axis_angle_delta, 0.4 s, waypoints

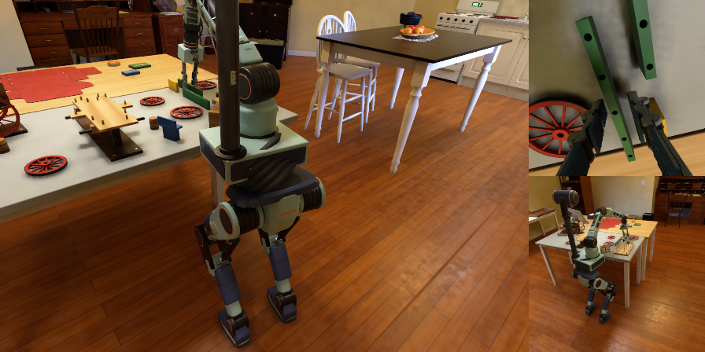R 692 3 865, 25 5 -97, -19 98 0, 32. Base. Camera -790 444 1320, 73 -43 -54, -49 -87 3

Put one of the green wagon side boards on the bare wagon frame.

position: 0.0 0.0 0.1; rotation: -0.18 -0.95 0.27 0.1; gripper: 0.0
